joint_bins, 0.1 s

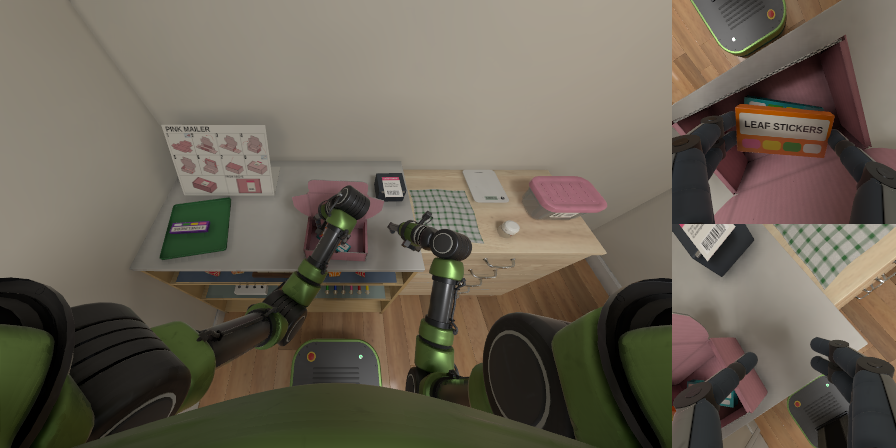R joints 13 -11 130 41 -79 111, 486 -232 985, 41 -2 -91, -53 -82 -22, 58, tips 0 -38 145, 12 37 146, -12 37 147. L joints -34 18 97 -43 -109 -107, 519 16 965, 0 1 -100, 55 83 1, 94, tips 0 55 145, 12 -56 147, -12 -56 147. Torso joints 678. Base. Head 0 57. Camera 103 -1 1670, 54 0 -84, 0 -100 0

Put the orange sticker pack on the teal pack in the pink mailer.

128 128 128 128 128 128 117 128 128 128 128 128 128 128 128 128 128 128 119 129 134 134 159 128 128 128 128 128 128 128 128 128 128 128 128 128 128 128
